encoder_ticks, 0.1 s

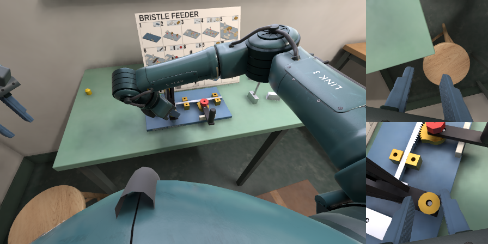R joints 90 6 -104 88 -112 105 142, 482 -59 866, 30 -51 -81, -87 -50 -1, 35. L joints 123 65 -114 114 -75 91 -75, 401 300 982, 0 0 -100, -86 51 0, 36. Torso joints 332. Base. Head -12 50. Camera 105 -16 1256, 63 -13 -77, -21 -98 0
3076,2111,867,3050,779,3243,3669,35,3446,2789,756,3341,1194,3080,1197,36,332,0,0,2048,1911,2616

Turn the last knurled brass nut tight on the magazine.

3078,2114,862,3060,778,3235,3669,40,3444,2789,755,3342,1192,3078,1197,36,333,0,0,2048,1911,2616
